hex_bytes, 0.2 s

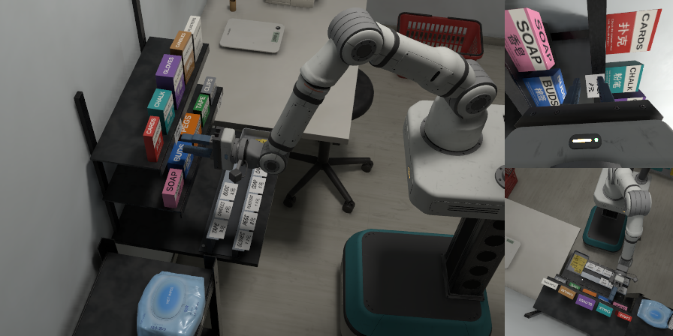R -166 1152 1063, -98 0 20, 0 -100 0, 32. Camera 1446, 0 76 65, 100 0 0

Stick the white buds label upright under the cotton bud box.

7C67886798D98017FFBC7
